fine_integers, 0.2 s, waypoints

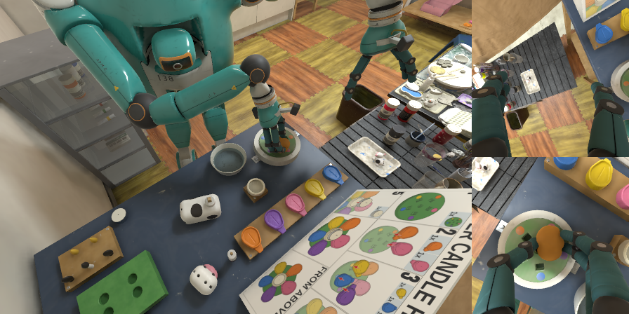R 372 251 52, 29 30 -91, 83 -56 8, 32, tips 0 -25 146, 12 23 147, -12 24 147. L 367 494 206, 32 23 -92, -8 -96 -27, 126, tips 0 75 145, 12 -74 147, -12 -74 147. Base. Camera 732 45 568, -55 10 -83, 23 97 -4
37188,25094,5168,-25938,-14079,-6153,3169,0,-2523,14595,1151,2323,14686,-1152,2388,14727,36671,49390,20558,-28474,1816,-4498,12610,0,7513,14545,1152,-7407,14654,-1151,-7407,14654,0,0,0

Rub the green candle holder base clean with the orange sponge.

35586,27685,5170,-25909,-14069,-6228,1635,0,-2237,14533,1152,2048,14653,-1151,2121,14676,36655,49432,20549,-28480,1819,-4507,12610,0,7516,14543,1151,-7410,14652,-1151,-7410,14652,4,-17,2
